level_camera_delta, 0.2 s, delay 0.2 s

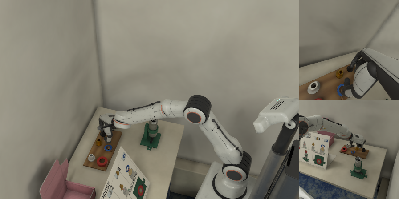R -214 1516 1221, -20 98 -8, -38 0 93, 27, tips 24 33 155, 23 101 156, 9 62 105, -14 57 94, -30 56 84. Base. Camera 1593, 2 71 71, 100 -3 0

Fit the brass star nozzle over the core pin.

R497502500500500500501t500500500i500500500m499500500r500500500l500500500 B500500500
